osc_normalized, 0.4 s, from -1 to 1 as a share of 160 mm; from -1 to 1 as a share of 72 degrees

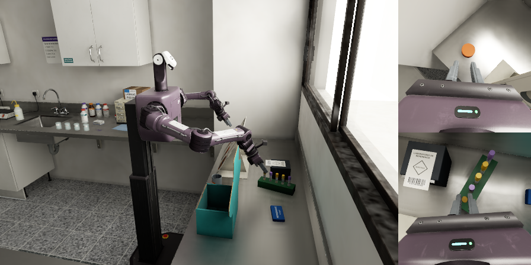R 640 -14 100, 54 16 -83, 29 -96 0, 15. L 356 565 165, 43 37 -82, 65 -76 0, 28. Base. Camera 637 -1452 837, -23 91 -34, 97 24 -3

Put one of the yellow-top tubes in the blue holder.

[0.003, -0.001, 0.188, 0.000, 0.000, 0.000, 1.00, 0.002, 0.001, -0.001, 0.000, 0.000, 0.000, 0.49, 0.000, 0.000, 0.000]
